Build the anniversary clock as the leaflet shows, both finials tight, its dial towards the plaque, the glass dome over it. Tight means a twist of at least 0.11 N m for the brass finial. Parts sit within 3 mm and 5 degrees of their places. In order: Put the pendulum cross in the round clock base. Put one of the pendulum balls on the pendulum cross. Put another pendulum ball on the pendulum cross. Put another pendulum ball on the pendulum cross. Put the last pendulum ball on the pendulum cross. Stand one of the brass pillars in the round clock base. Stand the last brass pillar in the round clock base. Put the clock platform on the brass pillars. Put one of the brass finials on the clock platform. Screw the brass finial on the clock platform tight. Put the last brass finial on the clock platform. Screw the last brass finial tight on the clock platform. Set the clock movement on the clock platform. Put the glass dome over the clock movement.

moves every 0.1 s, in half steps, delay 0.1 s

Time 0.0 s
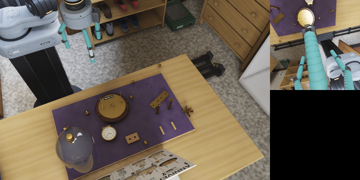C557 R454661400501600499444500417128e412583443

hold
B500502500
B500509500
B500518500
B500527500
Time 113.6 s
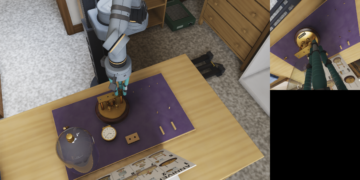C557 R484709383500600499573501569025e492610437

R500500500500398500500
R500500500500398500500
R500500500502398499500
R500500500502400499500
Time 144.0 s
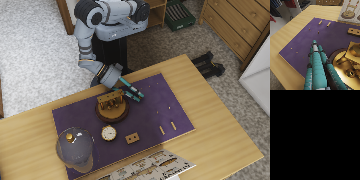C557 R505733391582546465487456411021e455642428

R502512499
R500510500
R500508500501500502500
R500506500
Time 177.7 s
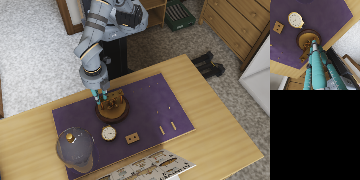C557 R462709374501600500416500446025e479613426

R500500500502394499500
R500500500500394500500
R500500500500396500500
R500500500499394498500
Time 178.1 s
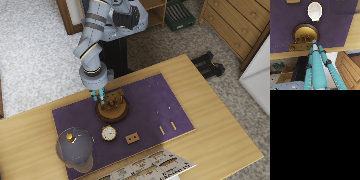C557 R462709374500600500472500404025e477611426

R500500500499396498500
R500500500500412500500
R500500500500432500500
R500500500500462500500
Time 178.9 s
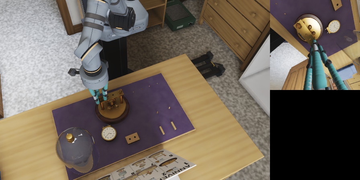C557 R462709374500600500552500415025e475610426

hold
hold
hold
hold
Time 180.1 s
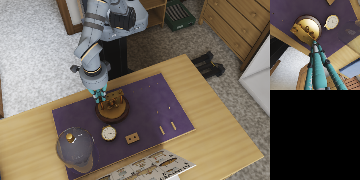C557 R462709374500600500517500401016e476611426

R501502502500604500500
R500502500500604500500
R501502502501606502500
R500502500501608502500
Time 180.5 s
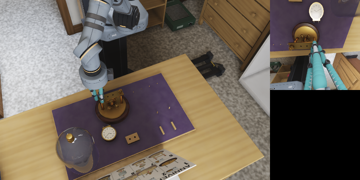C557 R462709374500600500433500426016e478612426

R500502500500606500500
R500502500500606500500
R501500502500606500500
R501500502501606502500
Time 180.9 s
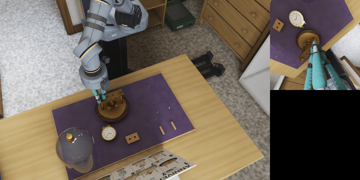C557 R462709374501600500401501488016e479613426

R501500502501604502500
R500500500500606500500
R501500502500606500500e505512501
R501500502500606500500
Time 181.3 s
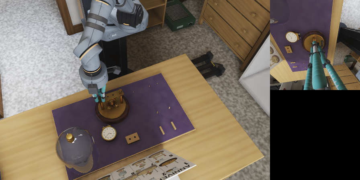C557 R462709374501600500423501564016e480615426

R501500502501604502500
R500500500501604502500
R500500500500606500500
R500500500501606502500
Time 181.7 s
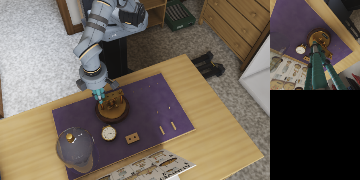C557 R462709374501600500503500600016e480616427

R500500500501606502500
R501500502501606502500
R500500500500606500500
R500500500501606502500
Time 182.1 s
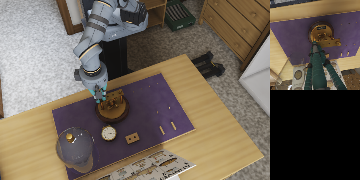C557 R462709374501600500568500574016e481618427

R500500500501604502500
R500500500500604500500
R500500500500606500500e504516502
R500500500501598502500
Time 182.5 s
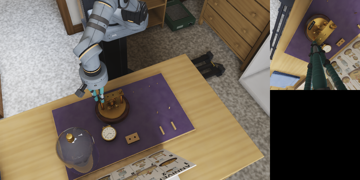C557 R462709374501600500600499493016e482620427

R500500500501582502500
R500500500500556500500
R500500500500524500500
hold
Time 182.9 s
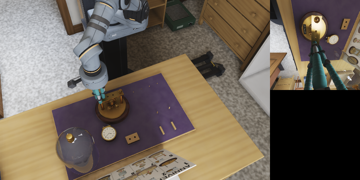C557 R462709374500600500592500460016e482621428

hold
R500500500500500500510
R500500500500500500509
hold
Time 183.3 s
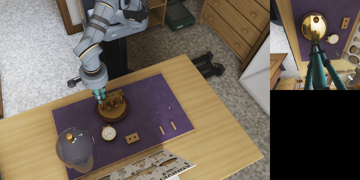C557 R462709374500600500592499460025e482621428

hold
R500500500500498500500
R500500500500484500500
R500500500500466500500
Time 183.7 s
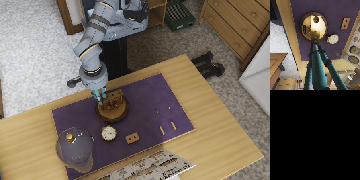C557 R462709374500600500594500465025e482621428

R500500500500434500500
R500500500500406500500
R500500500500396500500
R500500500501394497500
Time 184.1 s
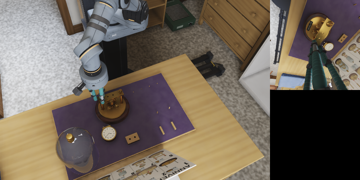C557 R462709374500600500596500527025e482619427

R500500500501392497500
R500500500500392500500
R502500499499394498500
R503500501499394498500
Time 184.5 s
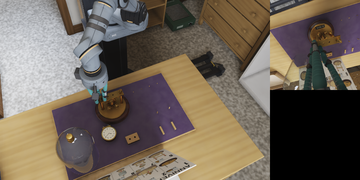C557 R462709374501600500545500589025e481617427

R498500501499394498500
R500498500499392498500
R500500500500392500500
R500500500500394500500
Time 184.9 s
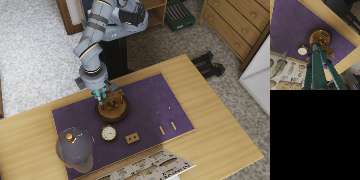C557 R462709374500600500465500594025e480615426

R500500500499394498500e497500499
R498500501499394498500
R500500500500394500500
R500500500500394500500
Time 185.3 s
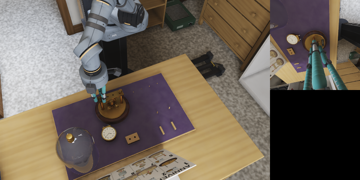C557 R462709374500600500408500538025e480615426

R500500500502394499500
R500500500501394497500
R500500500499392498500
R500500500500392500500
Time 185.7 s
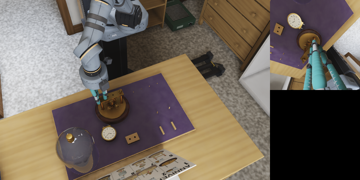C557 R462709374501600500409501458025e478613426

R500500500500394500500
R500500500499392498500
R500500500499392498500
R500500500500394500500
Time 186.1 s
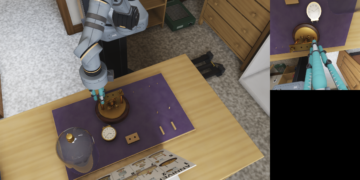C557 R462709374501600500469500405025e477611426

R500500500500394500500e498500497
R500500500500396500500
R500500500500410500500
R500500500500430500500
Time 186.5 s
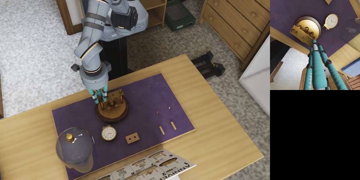C557 R462709374500600500544500410025e476611426

R500500500500462500500
R500500500500488500500
hold
R500500500
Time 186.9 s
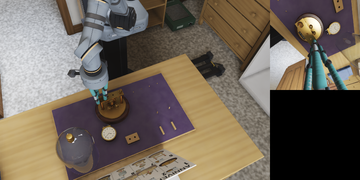C557 R462709374500600500559500419025e476610426

R500500500502500499474
hold
hold
hold
